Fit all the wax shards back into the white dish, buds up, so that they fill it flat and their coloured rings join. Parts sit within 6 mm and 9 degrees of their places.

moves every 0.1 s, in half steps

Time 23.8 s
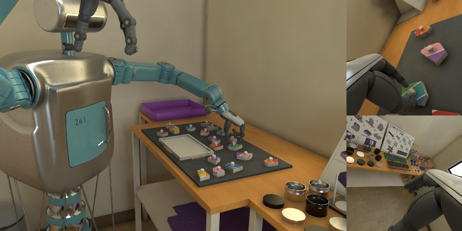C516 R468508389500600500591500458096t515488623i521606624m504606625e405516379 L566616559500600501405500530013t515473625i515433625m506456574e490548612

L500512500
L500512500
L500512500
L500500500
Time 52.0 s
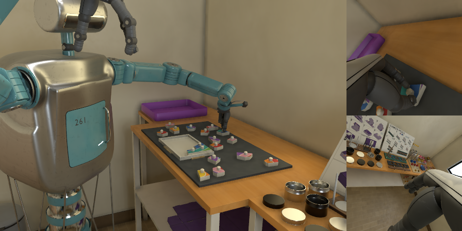C516 R468508389500600500591500458096t515488623i521606624m504606625e405516379 L563616605500600500504500400008t515470624i515436625m507457574e498548604

L500502500t500496500i500504500
Lt499496500i500504500
Lt499496500i500504500
Lt499500500
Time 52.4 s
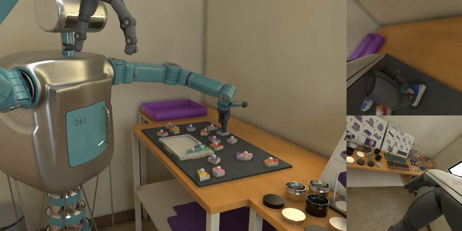C516 R468508389500600500591500458096t515488623i521606624m504606625e405516379 L563616605500600500504500400002t515466625i515440626m507457574e498548604

Lt501496499i501503499
Lt501492497i501507497m500500497
hold
L500494500t501492498i501507498m500500497
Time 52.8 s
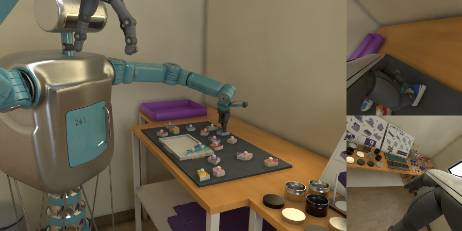C516 R468508389500600500591500458096t515488623i521606624m504606625e405516379 L563616605500600500504500400001t515465624i516441625m507457572e498548604

L500486500m500500497
L500476500m500500497
L498466499m500500497
L491460490500508500500e491480515
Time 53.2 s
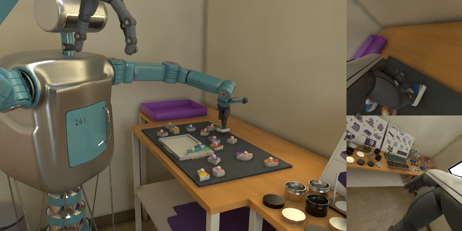C516 R468508389500600500591500458096t515488623i521606624m504606625e405516379 L563611605500600500503500400001t515465624i516441625m507456568e497547605

L479460474500518500500m500500497e480478526
L457464447500540502500e468480537
L436470421500562502500m500500497
L422482405500580500500
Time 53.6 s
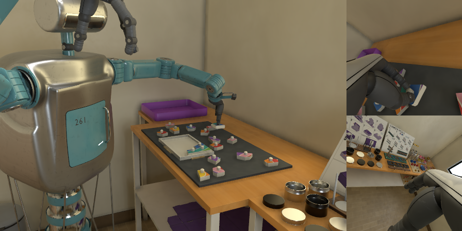C516 R468508389500600500591500458096t515488623i521606624m504606625e405516379 L553604593500600501470500405001t515465624i516441625m507456565e491543613

L415494396500588500500m500499498
L418500397499592502500
L424500404499594502500
L430500411499594502500
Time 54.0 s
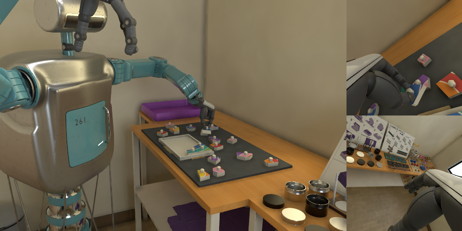C516 R468508389500600500591500458096t515488623i521606624m504606625e405516379 L536603572500600501417501444002t515465624i516441625m507455564e481542620

L433502416499594502500
L439502423499594502500
L445502430498594500500
L451500436498594500500
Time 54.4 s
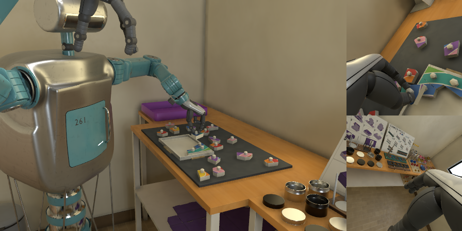C516 R468508389500600500591500458096t515488623i521606624m504606625e405516379 L524603556500600501400500508002t515465624i516441625m507455564e474541625

L454500442499594502500
L460500448499594502500
L466502455498594500500e484500508
L472500462496594501500e496502501
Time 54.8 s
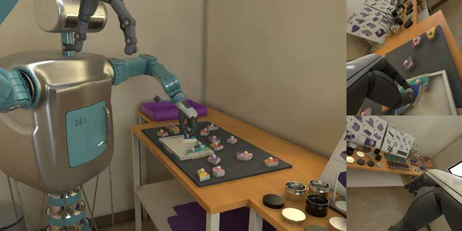C516 R468508389500600500591500458096t515488623i521606624m504606625e405516379 L516603547500600501422499562002t515465624i516441625m507455564e468540627

L477500467498594500500e509502496
L482498472498594500500e526504487
L484500477498592500500
L489500482498594500500
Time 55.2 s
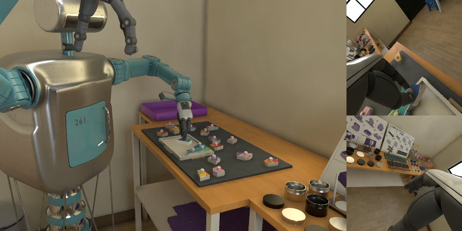C516 R468508389500600500591500458096t515488623i521606624m504606625e405516379 L511603541500600501485499599002t515465624i516441625m507455564e473541625

L490502486498594500500
L493504489498586500500
L496508493500574500500
L498514499500554500500
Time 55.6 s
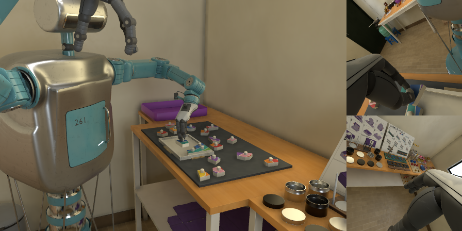C516 R468508389500600500591500458096t515488623i521606624m504606625e405516379 L510604539500600500542500591002t515464624i516441625m507455564e484543618

L500520500500532500500
L500526500500514500500
L500526500
L500516500
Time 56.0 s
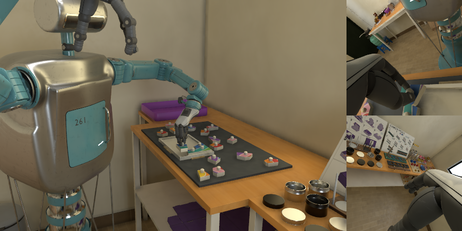C516 R468508389500600500591500458096t515488623i521606624m504606625e405516379 L510609539499600500551500586002t515465624i516441625m507455564e487545615

hold
hold
L498500500500498500500
L499502502500494500500
L497502503500490500500
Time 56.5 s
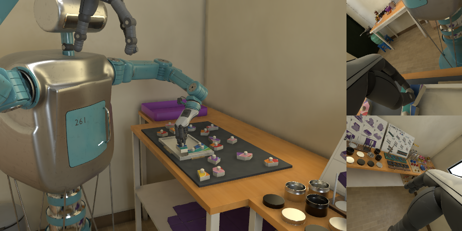C516 R468508389500600500591500458096t515488623i521606624m504606625e405516379 L510610539500600500548500588002t515465624i516441625m507455564e487545616

L497504503500492498500
L498506500
L500510500
L500510500
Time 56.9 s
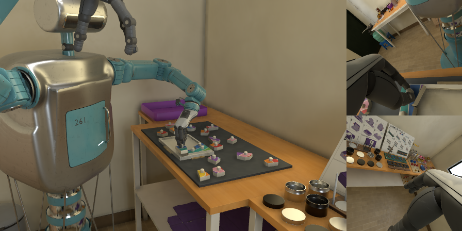C516 R468508389500600500591500458096t515488623i521606624m504606625e405516379 L509611539500600500546500589002t515465624i516441625m507455564e486545617

L500510500
L500510500
L501510498
L503510497
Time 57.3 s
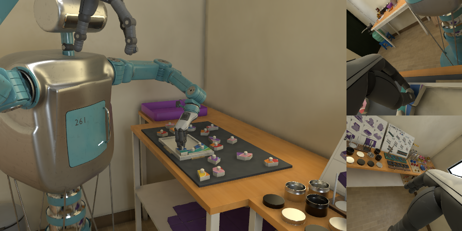C516 R468508389500600500591500458096t515488623i521606624m504606625e405516379 L509613539500600500546500589002t515465624i516441625m507455564e486546616

L501510498
L501510498
hold
hold
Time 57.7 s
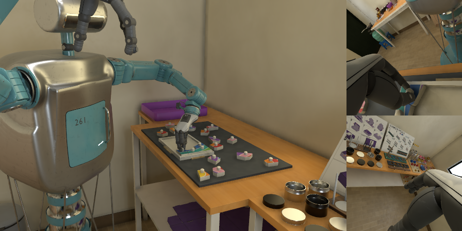C516 R468508389500600500591500458096t515488623i521606624m504606625e405516379 L510615539500600500546500589002t515465624i516441625m507455564e487546616

hold
L500500500502498500500t501496499i500504499
Lt500499500i500501500
L500500500500498500500t500501500i500499500
Lt500502500i500498500
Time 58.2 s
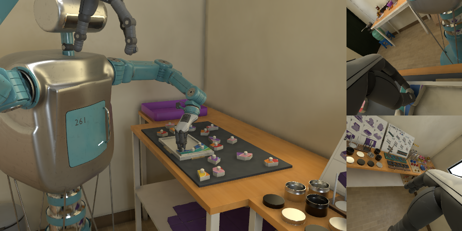C516 R468508389500600500591500458096t515488623i521606624m504606625e405516379 L510615539501600500545499589003t515466625i516440626m507455564e487546616

L500500500t500502500i500498500
L500498500t500503500i500497500
L500492500t500508500i500492500m500500502
L500484500i499494500m500503504
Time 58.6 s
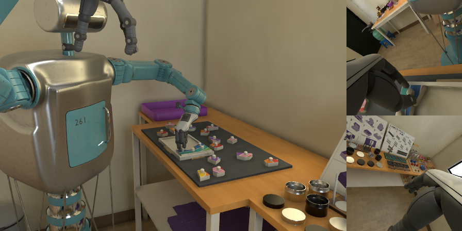C516 R468508389500600500591500458096t515488623i521606624m504606625e405516379 L510614539500600500545500589012t515471625i516434625m507455565e487546616

L500476500500498500500m499501507
L500470500500496500500i500499500m499501507
L500468502500488500500t500501500m500500503
L501468504500480500500m500500502
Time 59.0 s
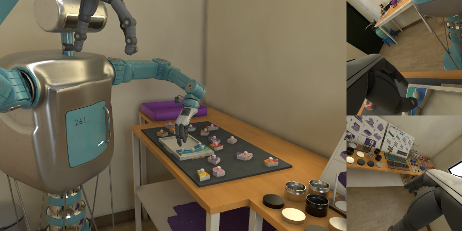C516 R468508389500600500591500458096t515488623i521606624m504606625e405516379 L510608539501600500539499592015t515475625i515431626m506457571e485544617

L501480510500472500500m500500502
L502492516500468500500
L504500522500468500500m500499502
L505500528500468500500
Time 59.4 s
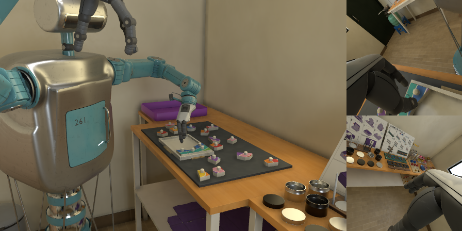C516 R468508389500600500591500458096t515488623i521606624m504606625e405516379 L510606542501600501518499598016t515475625i515431626m506457573e479542622

L505500536500468500500
L507500542500468500500
L509500549500468500500
Re500498500 L508500556500468500500e442494525
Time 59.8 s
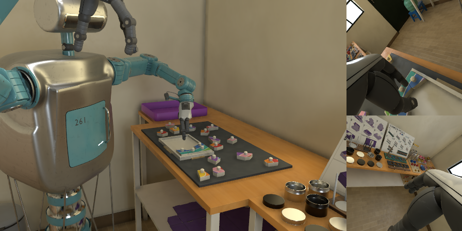C516 R468508389500600500591500458096t515488623i521606624m504606625e405516379 L512606550500600501497499600016t515475625i515431626m506457574e469540627

L510500563500468500500
L512500569500468500500
L514500579500466500500
L516500585500466500500
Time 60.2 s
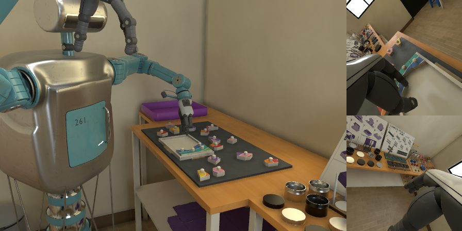C516 R468508389500600500591500458096t515488623i521606624m504606625e405516379 L514606567500600500471500596016t515475625i515431626m506457574e457538631

L516500595500468500500
L516500601500468500500
L518500609500468500500e448500507
L519500615502468500500e455504503
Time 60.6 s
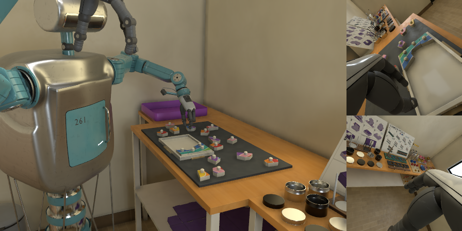C516 R468508389500600500591500458096t515488623i521606624m504606625e405515379 L518606589500600500449500586016t515475625i515431626m506457574e445537633

L521500623502468500500e468506502
L523500628500468500500e473508501
L522504625500470500500
L517514613502474500500
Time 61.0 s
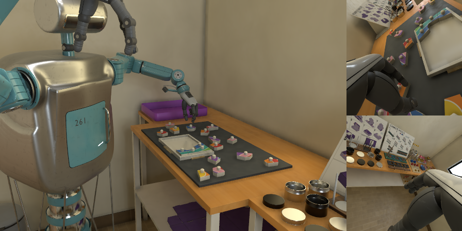C516 R468508389500600500591500458096t515488623i521606624m504606625e405516379 L522606615500600500431500573016t515475625i515431626m506457574e440538634

L515524581502482500500
L509532549502490500500
L505522521
L502508508
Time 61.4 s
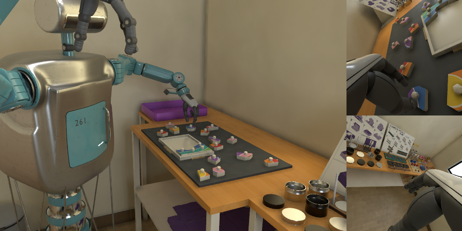C516 R468508389500600500591500458096t515488623i521606624m504606625e405516379 L524611624500600500427500568016t515475625i515431626m506457574e441541634

hold
hold
L500496498
hold
L500500500
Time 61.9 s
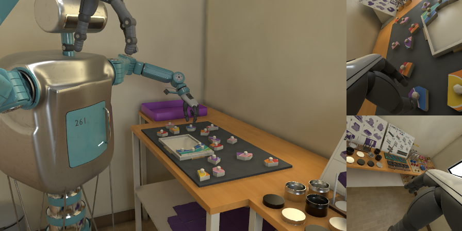C516 R468508389500600500591500458096t515488623i521606624m504606625e405516379 L524611624500600501427500568016t515475625i515431626m506457574e441540634

L500506500
L502506500498498500500
hold
hold
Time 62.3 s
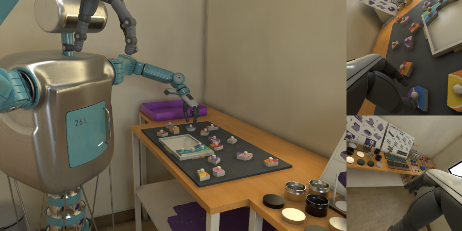C516 R468508389500600500591500458096t515488623i521606624m504606625e405516379 L524611624500600500426500567016t515475625i515431626m506457574e442541633

hold
L500498500
L500496500
L498500500500502502500
L498504500
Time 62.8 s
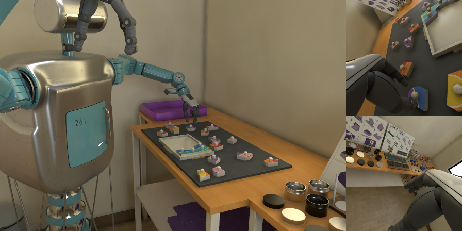C516 R468508389500600500591500458096t515488623i521606624m504606625e405516379 L524611624499600500427499568016t515475625i515431626m506457574e442541634

L500504500
hold
hold
L500498500
L500496500
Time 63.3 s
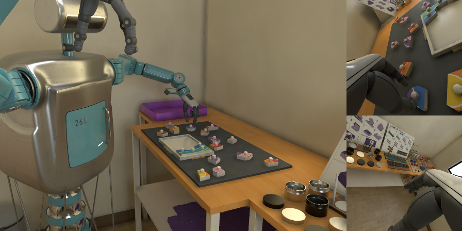C516 R468508389500600500591500458096t515488623i521606624m504606625e405516379 L524611624499600500427499568016t515475625i515431626m506457574e442541633

L500498500500500498500
L500502500
hold
L500502502
hold
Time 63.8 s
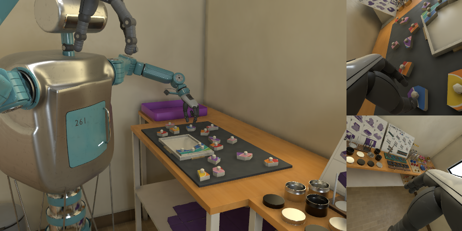C516 R468508389500600500591500458096t515488623i521606624m504606625e405516379 L524612625500600500427500568016t515475625i515431626m506457574e442541634

hold
hold
L500514498t500494500i500505500
L500526498
L500524500t500494500i500506500
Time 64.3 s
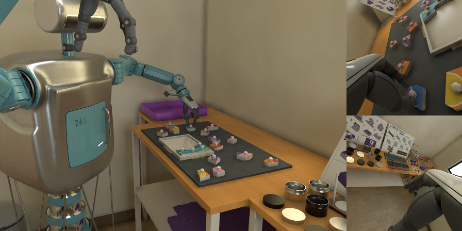C516 R468508389500600500591500458096t515488623i521606624m504606625e405516379 L524614624500600500427500568010t515471625i516434626m506457574e442542633

L502516500502500500500t500495500i500506500
Lt500495500i500506500
L500502500t500495500i500506500
Li501506500
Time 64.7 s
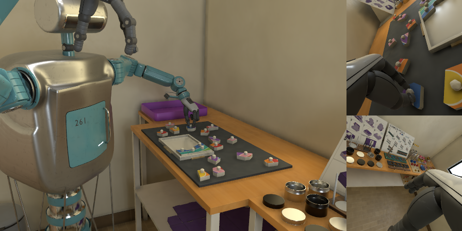C516 R468508389500600500591500458096t515488623i521606624m504606625e405516379 L524616624500600501427500568003t515466625i515440626m506457574e443542633

Lt500496498i501505498
Lt501492497i502508497m500500497
Lt501491497
Lt501490497i501508497m500500497
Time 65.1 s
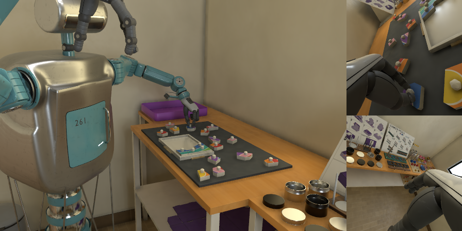C516 R468508389500600500591500458096t515488623i521606624m504606625e405516379 L524616624500600501427500568001t515466624i516442626m506456572e443542633

Lm500500497
L500494500m500500497
L500488500
L500476500t501492498m500500497
